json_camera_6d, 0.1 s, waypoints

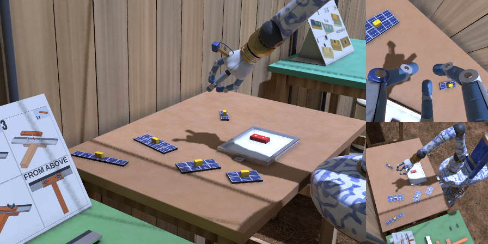R 95 -111 1498, -59 50 64, 50 -40 77, 26, tips 0 -24 146, 17 10 146, -17 10 146. Camera 592, 2 -93 -36
{"arm": {"position": [0.095, -0.111, 1.498], "rotation": [-0.640, -0.768, 0.015, 0.495, -0.398, 0.772], "gripper": 0.026, "thumb": [0.000, -0.024, 0.146], "index": [0.017, 0.010, 0.146], "middle": [-0.017, 0.010, 0.146]}}

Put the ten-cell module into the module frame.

{"arm": {"position": [0.078, -0.100, 1.498], "rotation": [-0.664, -0.748, 0.007, 0.484, -0.423, 0.766], "gripper": 0.030, "thumb": [0.000, -0.024, 0.147], "index": [0.019, 0.011, 0.146], "middle": [-0.020, 0.012, 0.147]}}
